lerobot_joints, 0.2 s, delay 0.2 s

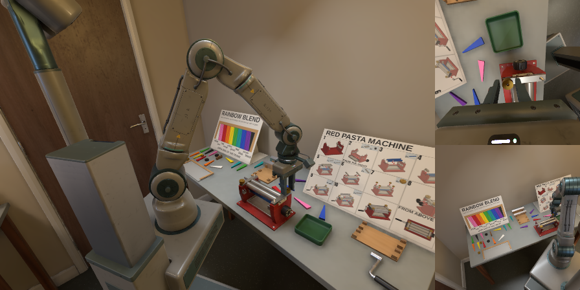R joints 54 21 -3 121 2 37 -117, 286 -351 904, 0 0 -100, -85 53 0, 33. Torso joints 492. Base. Camera -367 -414 1371, 82 42 -38, 40 -91 -13
{"j1.pos": 54.2, "j2.pos": 21.4, "j3.pos": -3.4, "j4.pos": 121.2, "j5.pos": 1.5, "j6.pos": 37.4, "j7.pos": -116.6, "grip.pos": 30, "t1.pos": 492.1, "forward.pos": 0.0, "left.pos": 0.0, "turn_left.pos": 0.0}

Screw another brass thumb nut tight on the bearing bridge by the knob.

{"j1.pos": 62.3, "j2.pos": 21.4, "j3.pos": 5.8, "j4.pos": 121.1, "j5.pos": -3.3, "j6.pos": 37.5, "j7.pos": -150.0, "grip.pos": 5, "t1.pos": 492.1, "forward.pos": 0.0, "left.pos": 0.0, "turn_left.pos": 0.0}
